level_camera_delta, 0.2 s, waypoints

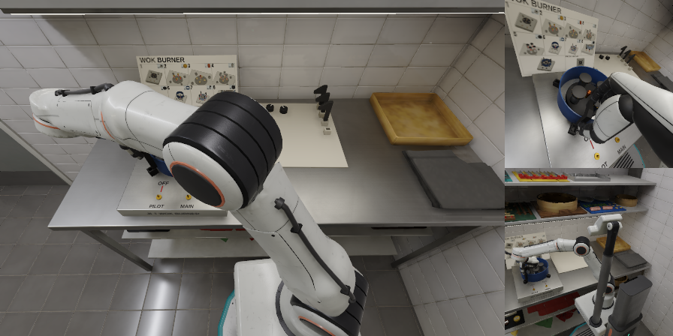R -337 536 484, -17 98 10, 73 5 69, 25, tips 21 34 176, 22 97 177, 9 64 89, -14 61 79, -31 59 72. Base. Camera 711, 0 80 61, 100 0 0

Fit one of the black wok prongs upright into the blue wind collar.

R502501501501500500485t501516496i501490498m500500500r499500500l501500500 B500500500
